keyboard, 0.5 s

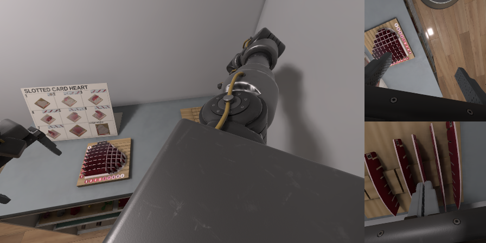R 299 648 709, 1 100 0, -17 1 99, 1. L -344 337 140, 0 100 0, -41 0 -91, 110. Base. Head -66 49. Camera 731, 0 75 66, 100 0 0

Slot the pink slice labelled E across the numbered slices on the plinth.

R> a9 r59 s4 q1 x1
